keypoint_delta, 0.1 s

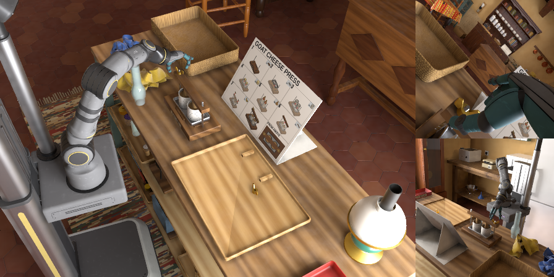R -101 1100 1368, 21 97 15, 80 -26 55, 68, tips 35 1 103, 20 102 98, 3 61 105. Camera 2084, 0 74 67, 100 -1 0

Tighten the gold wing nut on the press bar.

R500515503489499489490505506t505500499i500503498m500500500
